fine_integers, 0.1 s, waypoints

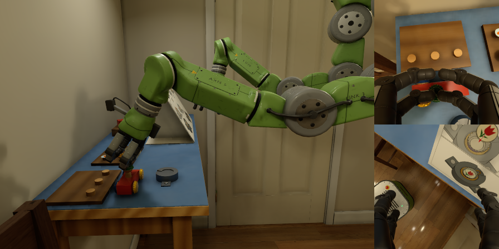R 547 -203 119, 19 23 -95, 80 -60 2, 126, tips 18 -74 147, 18 74 147, -18 74 147, -18 -74 147. L 678 281 65, 50 7 -86, 14 -99 0, 3, tips 18 9 131, 18 -10 130, -18 -9 129, -18 9 129. Base. Camera 350 776 288, 28 -93 -23, -96 -28 -3
54703,-20280,11928,-26728,-13490,-4245,12610,1842,-7386,14666,1842,7367,14672,-1842,7366,14673,-1842,-7367,14672,67775,28090,6540,-29892,-2101,-8096,309,1842,947,13058,1842,-961,13034,-1842,-925,12928,-1842,911,12922,0,0,0

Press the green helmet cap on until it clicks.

54774,-20211,11911,-26777,-13442,-4223,12610,1842,-7381,14668,1842,7362,14674,-1842,7362,14675,-1842,-7362,14675,67705,28089,6957,-29899,-2086,-8103,473,1842,1094,13057,1842,-1125,13042,-1842,-1217,13230,-1842,1163,13229,-33,-27,-2
